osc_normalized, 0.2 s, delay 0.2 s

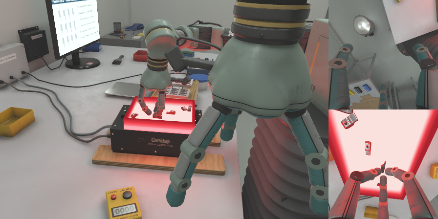R 538 -107 143, 6 -7 -100, 47 88 -3, 11, tips 0 -13 146, 11 7 147, -12 7 147. L 399 390 326, 0 0 -100, 0 -100 0, 142, tips 0 82 147, 71 -41 147, -71 -41 147. Base. Camera 477 626 517, 4 -89 -45, -100 -5 2

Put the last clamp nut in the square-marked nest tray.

[0.001, -0.001, 0.027, 0.000, 0.000, 0.000, 0.74, 0.000, 0.000, 0.000, 0.000, 0.000, 0.000, 0.000, 0.000, 0.000, 0.000, 0.000, 0.000, 0.000, 0.000, 0.000, -1.00, 0.000, 0.000, 0.000, 0.000, 0.000, 0.000, 0.000, 0.000, 0.000, 0.000, 0.000, 0.000]
